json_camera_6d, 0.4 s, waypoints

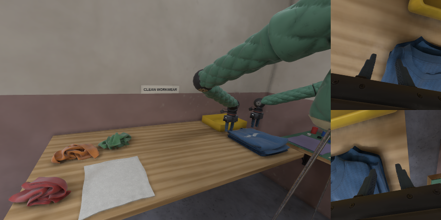R 796 141 1318, -5 97 25, 91 -6 40, 44. L 512 159 1192, -6 97 25, 91 -5 40, 44. Base. Camera 531, 7 -96 -28
{"right": {"position": [0.796, 0.141, 1.318], "rotation": [-0.405, -0.250, 0.879, 0.913, -0.057, 0.405], "gripper": 0.044}, "left": {"position": [0.512, 0.159, 1.192], "rotation": [-0.404, -0.256, 0.878, 0.913, -0.052, 0.405], "gripper": 0.044}, "base": [0.000, 0.000, 0.000]}

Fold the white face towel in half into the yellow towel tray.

{"right": {"position": [0.826, 0.017, 1.244], "rotation": [-0.404, -0.027, 0.914, 0.914, -0.060, 0.402], "gripper": 0.044}, "left": {"position": [0.533, 0.035, 1.114], "rotation": [-0.407, -0.032, 0.913, 0.913, -0.053, 0.405], "gripper": 0.044}, "base": [0.000, 0.000, 0.000]}
